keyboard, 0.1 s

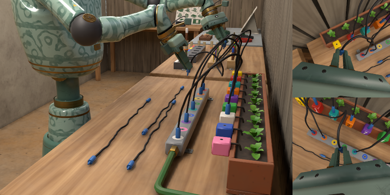R 149 262 1261, 54 84 5, 34 -17 -93, 12. L 331 210 1524, 41 85 -34, -80 15 -58, 12. Base. Camera 439, 0 29 96, 100 0 0

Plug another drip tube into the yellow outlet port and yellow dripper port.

R> d9 f12 w9 i2 e2 l3 x12 L> d13 f10 s3 k4 q2 l1 x12
